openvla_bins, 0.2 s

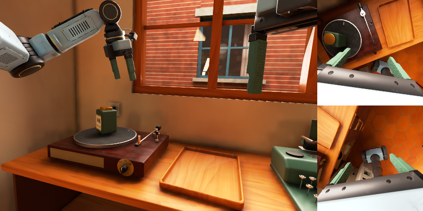R 168 -21 208, -4 99 14, 45 14 -88, 110. L -126 -107 652, 17 93 32, 61 16 -78, 110. Camera 354, 4 -99 -14

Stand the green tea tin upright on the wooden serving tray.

128 128 128 128 128 128 255 108 136 155 141 120 112 255
